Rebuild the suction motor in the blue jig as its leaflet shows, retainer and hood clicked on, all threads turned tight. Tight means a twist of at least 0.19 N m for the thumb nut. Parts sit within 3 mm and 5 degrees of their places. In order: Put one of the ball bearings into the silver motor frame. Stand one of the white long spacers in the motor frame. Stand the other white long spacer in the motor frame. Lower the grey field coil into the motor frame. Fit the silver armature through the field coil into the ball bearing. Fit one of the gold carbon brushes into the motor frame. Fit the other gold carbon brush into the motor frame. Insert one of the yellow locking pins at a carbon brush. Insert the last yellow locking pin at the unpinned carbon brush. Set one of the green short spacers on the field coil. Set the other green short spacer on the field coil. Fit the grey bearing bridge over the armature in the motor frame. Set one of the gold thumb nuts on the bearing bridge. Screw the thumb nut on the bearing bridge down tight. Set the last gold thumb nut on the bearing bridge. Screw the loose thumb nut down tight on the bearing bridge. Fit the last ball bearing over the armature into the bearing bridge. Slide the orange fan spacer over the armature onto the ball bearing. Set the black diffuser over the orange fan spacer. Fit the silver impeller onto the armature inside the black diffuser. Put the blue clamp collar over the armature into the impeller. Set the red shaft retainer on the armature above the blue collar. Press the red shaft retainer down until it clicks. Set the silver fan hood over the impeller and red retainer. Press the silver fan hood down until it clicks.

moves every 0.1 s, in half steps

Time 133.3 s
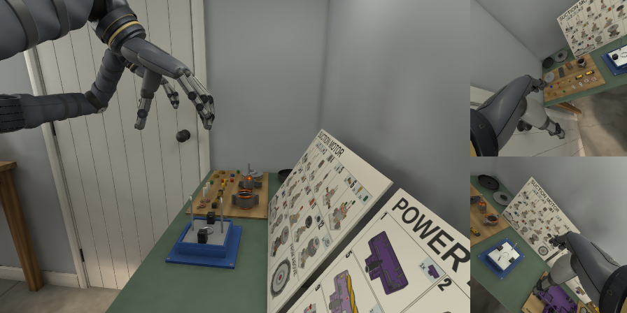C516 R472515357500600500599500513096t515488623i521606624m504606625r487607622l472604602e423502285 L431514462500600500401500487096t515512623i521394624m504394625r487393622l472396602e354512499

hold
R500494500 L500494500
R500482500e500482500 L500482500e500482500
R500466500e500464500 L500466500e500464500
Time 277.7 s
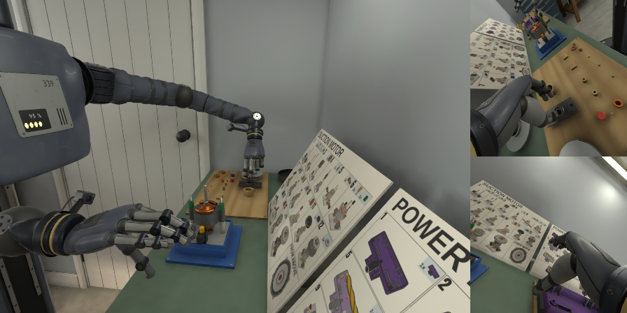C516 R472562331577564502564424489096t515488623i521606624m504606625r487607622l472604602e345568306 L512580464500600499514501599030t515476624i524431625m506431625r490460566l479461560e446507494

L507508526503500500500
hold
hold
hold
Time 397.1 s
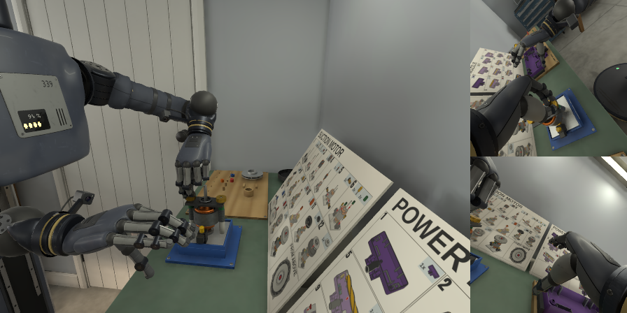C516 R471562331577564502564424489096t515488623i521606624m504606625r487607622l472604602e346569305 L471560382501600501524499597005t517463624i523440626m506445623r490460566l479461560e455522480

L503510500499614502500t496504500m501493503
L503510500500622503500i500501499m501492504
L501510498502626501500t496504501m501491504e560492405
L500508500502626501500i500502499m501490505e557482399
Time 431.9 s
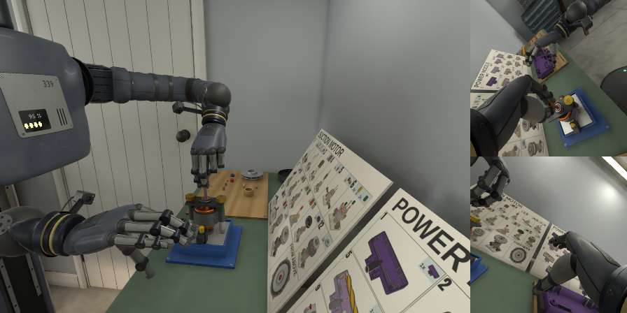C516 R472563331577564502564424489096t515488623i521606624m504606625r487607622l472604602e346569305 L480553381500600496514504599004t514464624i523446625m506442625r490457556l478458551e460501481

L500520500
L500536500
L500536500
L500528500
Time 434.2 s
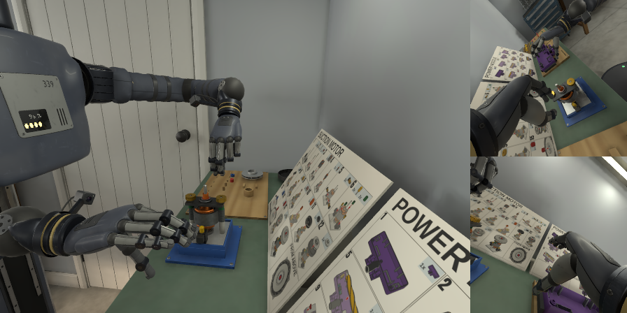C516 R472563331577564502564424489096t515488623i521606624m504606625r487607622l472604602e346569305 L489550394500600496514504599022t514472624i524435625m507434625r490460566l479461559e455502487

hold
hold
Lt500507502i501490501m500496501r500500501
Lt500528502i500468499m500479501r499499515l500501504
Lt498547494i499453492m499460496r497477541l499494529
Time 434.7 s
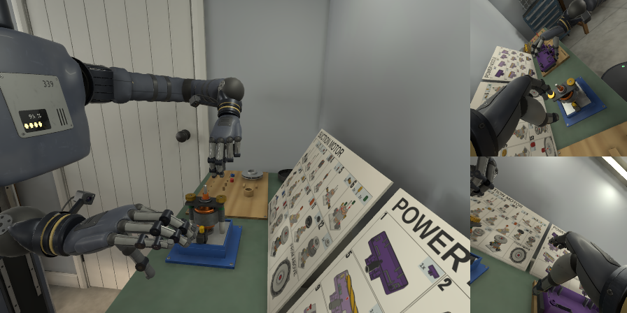C516 R472563331577564502564424489096t515488623i521606624m504606625r487607622l472604602e346569305 L489550394501600496514504599055t514488627i524414626m507422626r490460575l479462563e455502487

Lt500552483i497452484m498448486r496436545l495460545
Lt499539481i497469486m497456483r497419524l488422525
Lt500520487i498481489r500438501l491422495
Lt501507494i499492494m499489493l496456482
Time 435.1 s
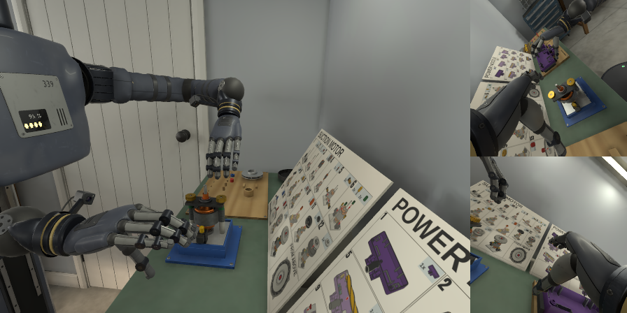C516 R472563331577564502564424489096t515488623i521606624m504606625r487607622l472604602e346569305 L489550393501600496514504599096t513535608i521372609m504371610r487380610l468384593e455502486

Lt502502497r501486493l502488490
L500498503500498500500t501497502i500506505m500505504r500499502l503501501
L510494516500494500500t500496504i500505505
L524490531500488500500t500496504i500505504m500506504e486486514
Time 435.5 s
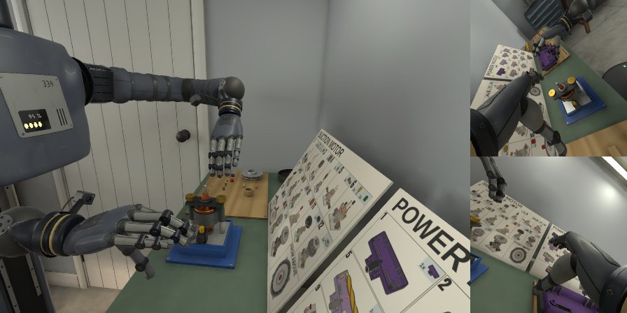C516 R472563331577564502564424489096t515488623i521606624m504606625r487607622l472604602e346569305 L491549396501600496511504599096t515533610i521375612m504374613r487376610l471381590e454501487

L540498552500478500500t500495504i500503502m500504503
L554510573500468500500t500498501i500503501m500501500
L561520584502458501500i500502501m500501501
L563524585502452501500
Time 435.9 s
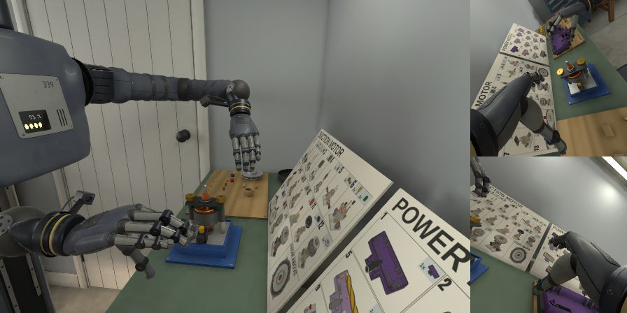C516 R472563331577564502564424489096t515488623i521606624m504606625r487607622l472604602e346569305 L502551411501600496485504599096t515530612i521379613m504377614r487377611l471381591e448501493

L564524584502448501500t500496502i500502501m500502501
L562524582503446500500t500499501i500498499m500499500
L562524582503442500500t500498501i501500500m500501500e472492519
L563524585501438498500t500496503i500502501m500502501
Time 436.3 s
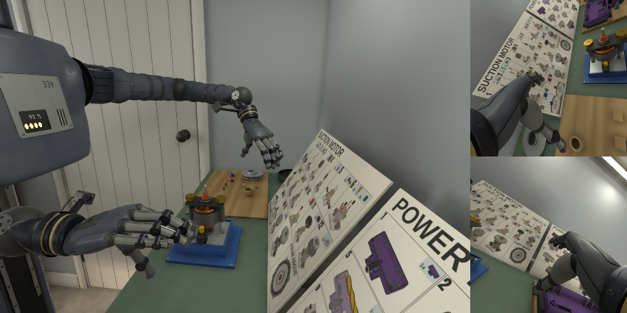C516 R472562331577564502564424489096t515488623i521606624m504606625r487607622l472604602e346569305 L516556429501600498447502585096t515528613i521378613m504377614r487377611l471381591e441501497

L564524584501436498500t500501500i500500501m500501501
L561526584502436501500t500501500i500499500
L564524584502436501500t500497502i500501501m500501501
L564524584502436501500t500501499i500500499m500499500
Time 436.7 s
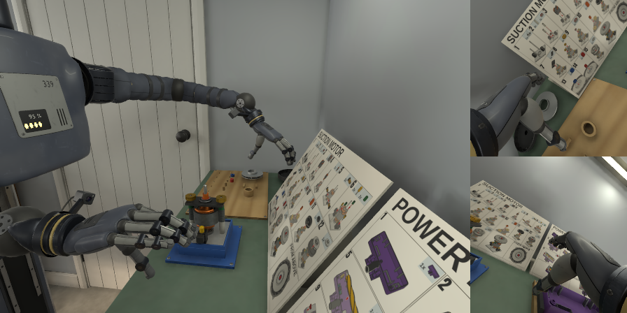C516 R472563331577564502564424489096t515488623i521606624m504606625r487607622l472604602e346569305 L529562447501600499414501551096t515526615i521379614m504379616r487377611l471381591e440501499

L564524581500436500500i500499500
L564524581500438500500
L564526584502440501500e529502480
L564526584502442501500i500501500e539502473
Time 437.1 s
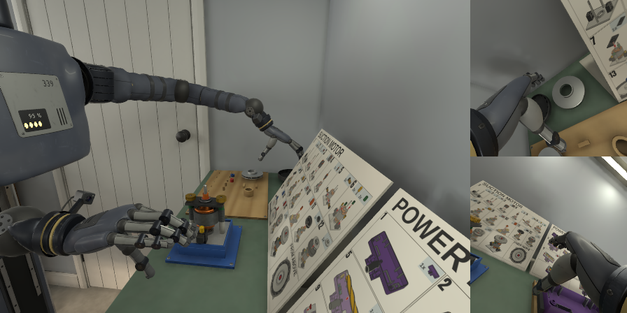C516 R472562331577564502564424489096t515488623i521606624m504606625r487607622l472604602e346568305 L543567465500600499400500508096t515528613i521378614m504377615r487377611l471381591e444502496

L565526582503446500500
L562532580503450500500
L559542574502456501500
L552550567500464500500
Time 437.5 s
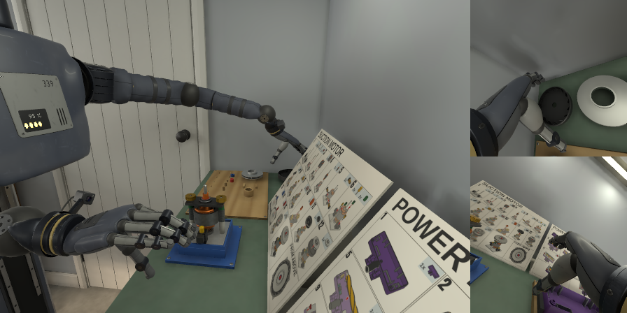C516 R472563331577564502564424489096t515488623i521606624m504606625r487607622l472604602e346569305 L555575482499600499404499473096t515528613i521379614m504377615r487377611l471381591e453505487

L535550543501474498500
L519544520503482500500
L508526506
hold
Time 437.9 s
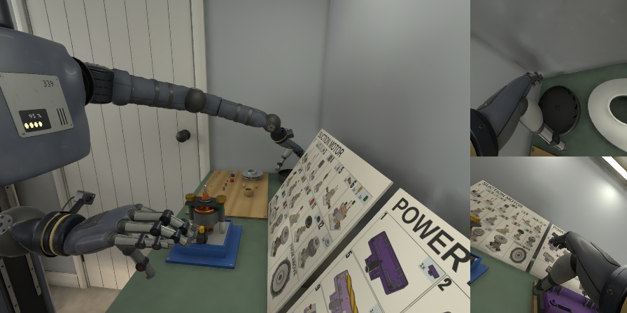C516 R472563331577564502564424489096t515488623i521606624m504606625r487607622l472604602e346569305 L559582487500600500407500462096t515528613i521379614m504377615r487377611l471381591e460511480

hold
L500502497
L500504497
L499514494498500499500
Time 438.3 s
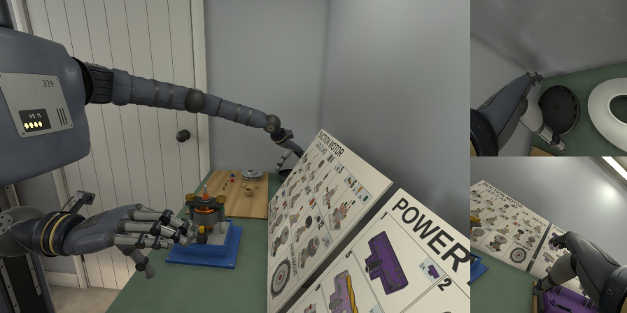C516 R472563331577564502564424489096t515488623i521606624m504606625r487607622l472604602e346569305 L559583487500600500407500463096t515528613i521379614m504377615r487377611l471381591e460511480

L498524493
L498528496
L500526497
L500524497
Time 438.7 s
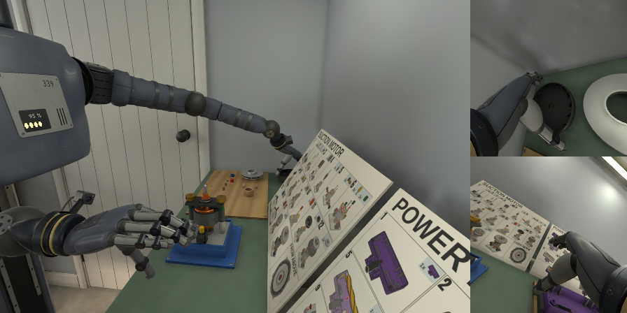C516 R472563331577564502564424489096t515488623i521606624m504606625r487607622l472604602e346569305 L559588486500600500407500463096t515528613i521379614m504377615r487377611l471381591e460514478

L498522499
L500514500
hold
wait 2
Lt500494504i500507505m500509506r500509506l500508507
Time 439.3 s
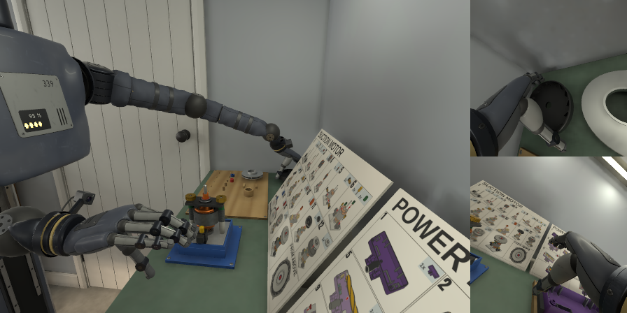C516 R472563331577564502564424489096t515488623i521606624m504606625r487607622l472604602e346569305 L559591486500600500407500463096t515528613i521379614m504377615r487377611l471381591e460515477

Lt500488507i500511507m500513508r500513508l501511509
L500500500500498500500i500511508m500513508r500513508l501511509
Li500510506m500506503r500505503l500505503
Lt501500500i500500499m500500499r500502501
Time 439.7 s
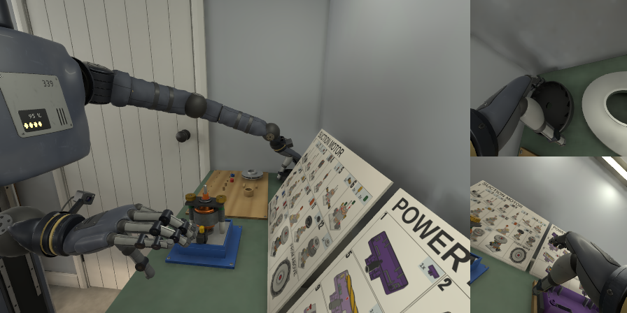C516 R472563331577564502564424489096t515488623i521606624m504606625r487607622l472604602e346569305 L559590486501600500408500462096t515521618i521386620m504387623r487390620l472393600e461515477

Lt500497500i499503500m500501499
L498502499500498500500t500490502i499505500m500502499
Lt500490503m500504500
Lt500488504i500509504m500508503r500504502l500503503
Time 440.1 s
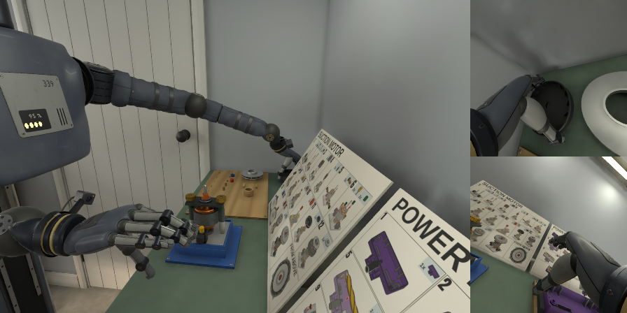C516 R472563331577564502564424489096t515488623i521606624m504606625r487607622l472604602e346569305 L559591486501600500408500461096t515517619i521387619m504387621r487390619l472393600e460515477

Li500511504m501510503r500502501
L500500500t498491502
Li500510504r501502501
L500492500t497490502
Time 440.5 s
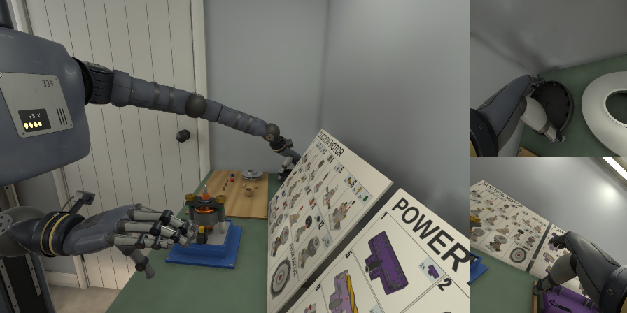C516 R472563331577564502564424489096t515488623i521606624m504606625r487607622l472604602e346569305 L559591486501600500408500461096t516517620i522387620m504387622r487390620l472396602e460515477

L498474499500502500500e497480513
L490460484500506500500t497491502i499511504r500504501
L471456462500512500500
L455458441500518500500
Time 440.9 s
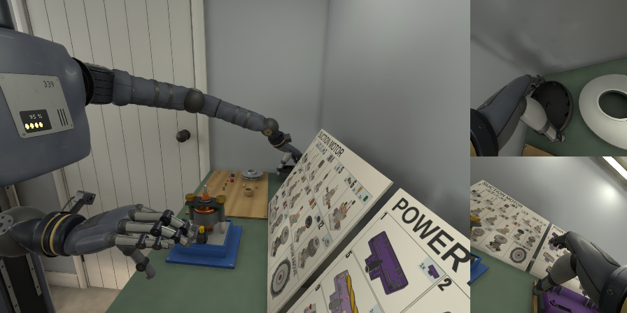C516 R472563331577564502564424489096t515488623i521606624m504606625r487607622l472604602e346569305 L557584482501600500406501465096t516517620i522387620m504387622r487391620l472396603e457510483

L445462428500522500500
L438466420499528502500
L438468418499532502500
L439468416499534502500e468480528
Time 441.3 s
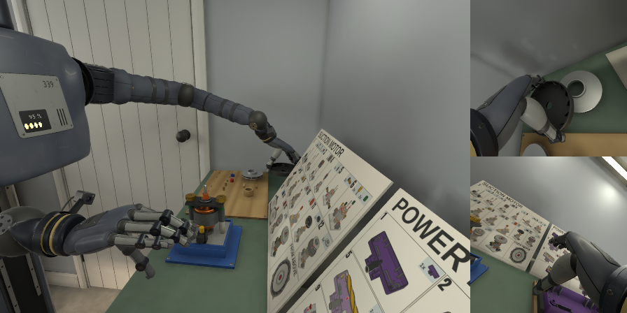C516 R472563331577564502564424489096t515488623i521606624m504606625r487607622l472604602e346569305 L544577466501600500401501484096t515517620i522387620m504387622r487391620l472396603e448505492

L439468416500538500500e470476525
L439470416500540500500t496492502
L438470418499540502500
L439468416499542502500
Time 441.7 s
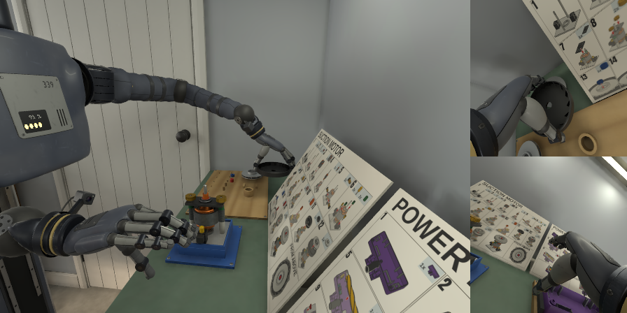C516 R472563331577564502564424489096t515488623i521606624m504606625r487607622l472604602e346569305 L531570448501600500401501511096t514518620i522387620m504387622r487391620l472396603e442502497

L438470418499544502500
L439470416500544500500
L439468416500544500500
L439468416499544502500
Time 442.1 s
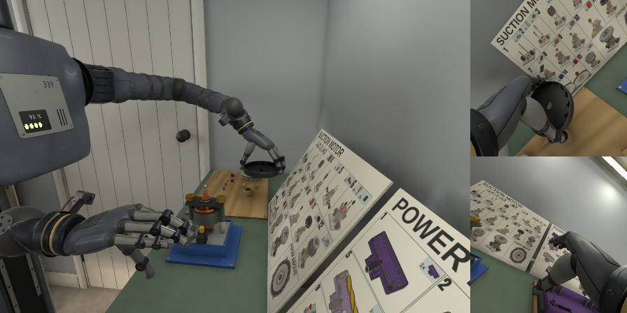C516 R472563331577564502564424489096t515488623i521606624m504606625r487607622l472604602e346569305 L518563431501600500409501542096t514518620i522387620m504387622r487391620l472396603e440500498

L438470418499544502500e509486495
L438470418500542500500
L439468419500540500500
L439470419499540502500t499492502i499510503r501504501
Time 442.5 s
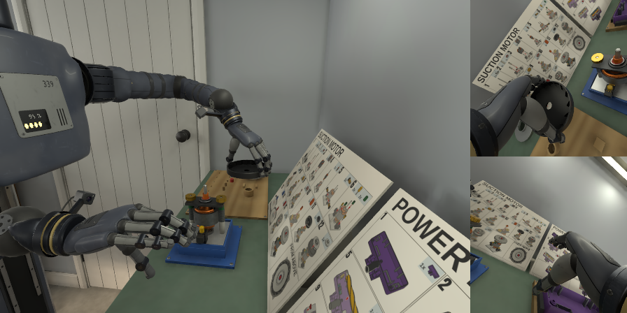C516 R472563331577564502564424489096t515488623i521606624m504606625r487607622l472604602e346569305 L504557413501600500427501568096t514518620i522387620m504387622r487391620l472396603e443498497

L439470416499538502500
L439470416500534500500
L439470419500532500500e542486469
L439472419500530500500e543482462
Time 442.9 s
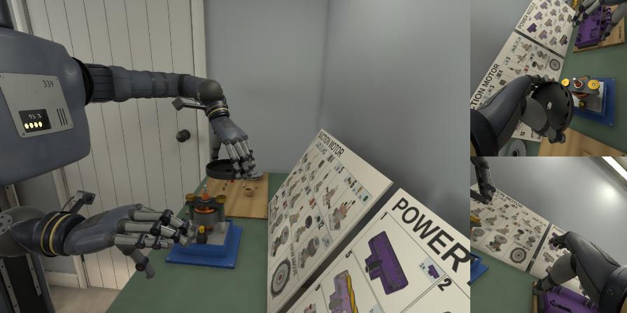C516 R472563331577564502564424489096t515488623i521606624m504606625r487607622l472604602e346568305 L491551396501600500447501585096t515518620i522388620m504388622r488391620l472396603e450496491

L441476420500526500500
L448486431499520502500
L461498449499514502500
L477506471500508500500
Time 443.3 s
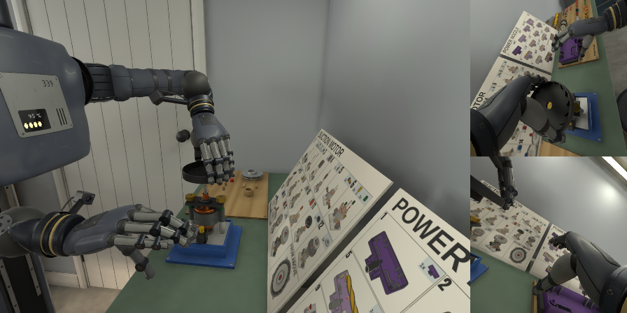C516 R472563331577564502564424489096t515488623i521606624m504606625r487607622l472604602e346569305 L480548381500600500461500592096t515518620i522388620m504388622r488391620l472396603e458495483

L491504488500504500500
hold
L500500500
Lt497492501
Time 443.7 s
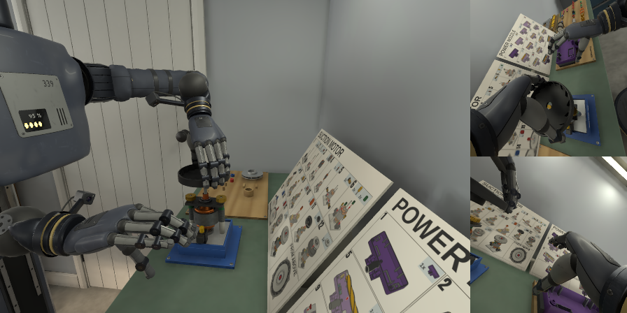C516 R472563331577564502564424489096t515488623i521606624m504606625r487607622l472604602e346569305 L479548380500600500463500593096t515518620i522388620m504388622r488391620l472396603e459495482

L499510502
L499528502497500500500
L499542502
L499544504
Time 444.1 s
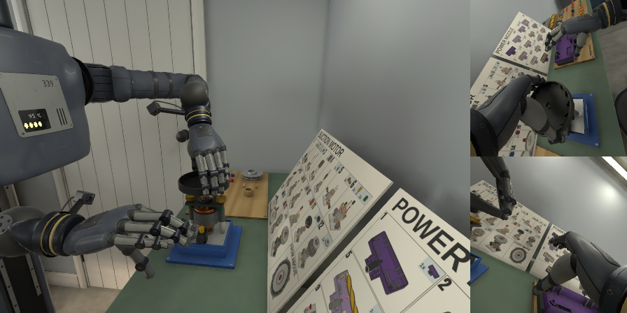C516 R472563331577564502564424489096t515488623i521606624m504606625r487607622l472604602e346569305 L479555380500600499463501593096t515518619i522388620m504388622r488391620l472396603e459498482

L500534503500498500500
L502522501
L500514500
L500510500t498493502i498509503r500505502
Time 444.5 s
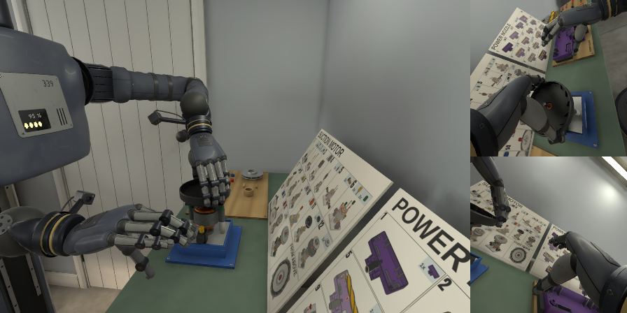C516 R472563331577564502564424489096t515488623i521606624m504606625r487607622l472604602e346569305 L479559380500600499462501592096t515518619i522388620m504388622r488391620l472396603e459501482

L500508500
hold
hold
Lt500494502i499507503m501506502
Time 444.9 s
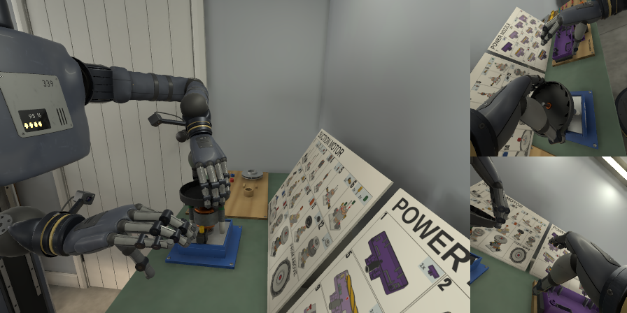C516 R472563331577564502564424489096t515488623i521606624m504606625r487607622l472604602e346569305 L479560380500600499462501592096t515518619i521388620m504388623r487392621l472396603e459501482

L500500500500502500500t499498501i500502501m500502501r500501500
Lt500501499i500499499m500499499r500499500
L500498500t499502498i500498498m500498498r500498499l500498499
L500482500t499503498i500497498m500497497r500497498l500496497e500484503
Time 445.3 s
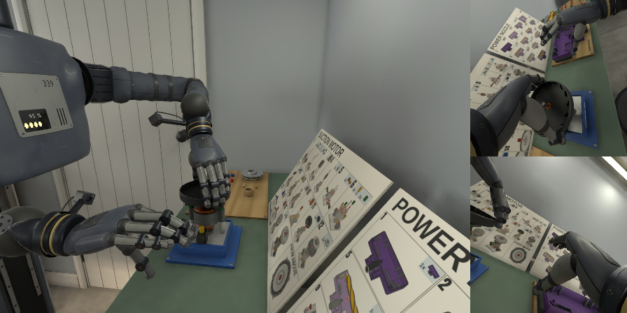C516 R472563331577564502564424489096t515488623i521606624m504606625r487607622l472604602e346569305 L479560380500600499463501593096t515520618i521386619m504386621r487390620l472395602e459501482

L499462502t499504498i500496497m500496497r500496497l500496497e498476506
L501452508500498500500t498509495i500490493m500489492r501488491l500487490e493476509
L507454521t498508495e484478520
L514466544t499507495r500490493e469482536
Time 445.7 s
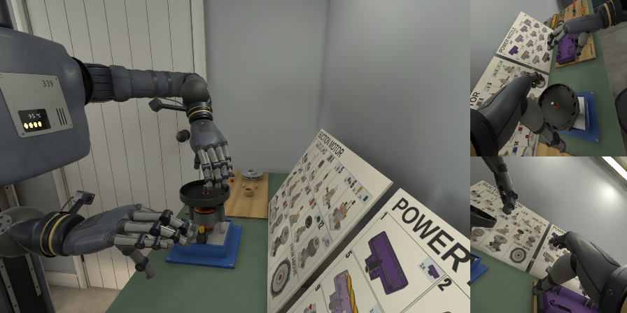C516 R472563331577564502564424489096t515488623i521606624m504606625r487607622l472604602e346569305 L480550383500600498462502593096t513529613i521376612m504376614r488379612l472384594e457496485

Re498498503 L520476562t502503497r500494496l499495495e454488545
L520486559l499495495e456494539
L515492542e470500525
L507496521e483500515
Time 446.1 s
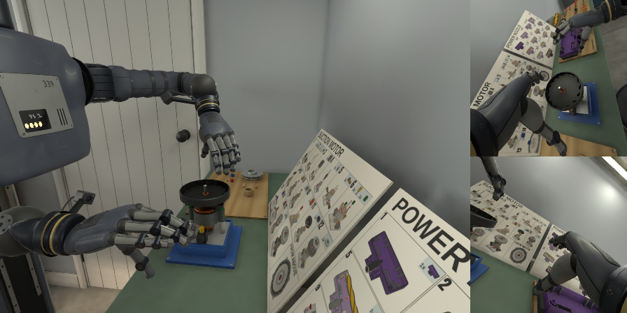C516 R472563331577564502564424489096t515488623i521606624m504606625r487607622l472604602e346569305 L484548395500600498462502592096t515532611i521375612m504375613r488374609l471380589e449495492

Le496496502
hold
hold
hold
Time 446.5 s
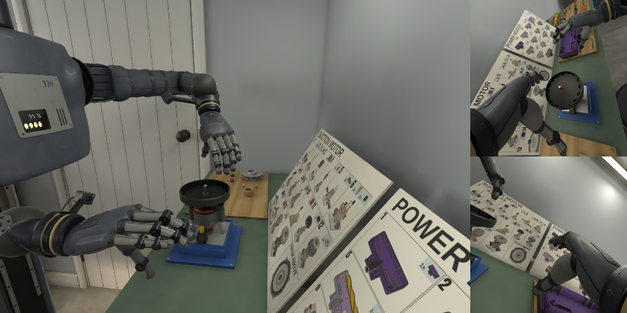C516 R472563331577564502564424489096t515488623i521606624m504606625r487607622l472604602e346569305 L484548395500600498462501592096t515532611i521375612m504375613r488374609l471379588e448495493

Lt500498502i499502502m500507502r500502501
Lt500493506i497508507m500538503r499524507l500506506
L500500500t501487509i495515510m501569485r500564498l503537518
Lt502485509i496517510m502568467r502577472l507572503
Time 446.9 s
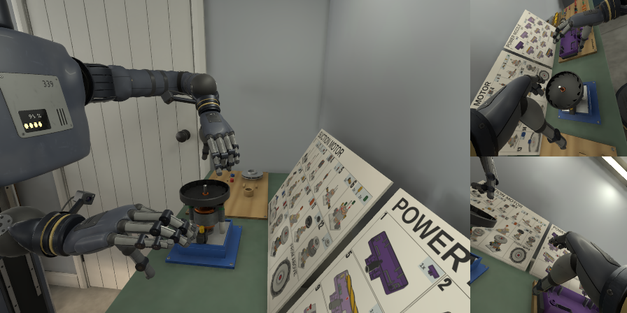C516 R472563331577564502564424489096t515488623i521606624m504606625r487607622l472604602e346569305 L484548395500600498462501592096t516523618i517386620m504430609r487421614l472402603e448495493

Lt500487507i497512506m502542461r503557455l507573470
Lr502523463l505543455
Lr501505480l501510469
Lm500501496l500499490
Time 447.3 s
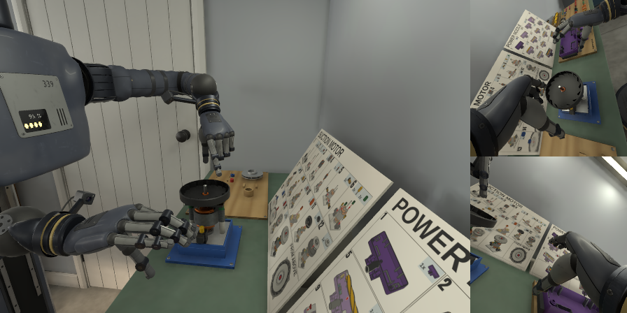C516 R472563331577564502564424489096t515488623i521606624m504606625r487607622l472604602e346569305 L484548395500600498462501592071t515512623i515394624m506456576r490460569l478461563e448495493

L500500503t500491501i500504501r500500496l501500496
L505496517500498500500t500485501i500512502r500500498
L513496536500496500500t500485498
L520506562500494500500t500488493i500514495
